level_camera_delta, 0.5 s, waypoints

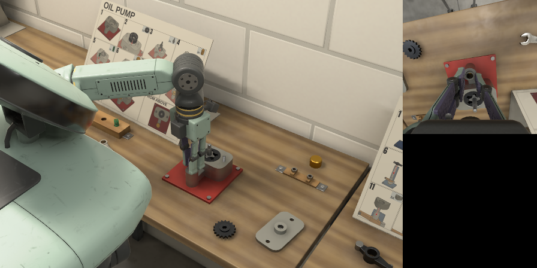R -22 835 959, 2 100 -2, -70 3 72, 22. Base. Camera 914, 0 62 79, 100 0 0

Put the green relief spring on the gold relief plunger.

R463470538500500500503 B500500500
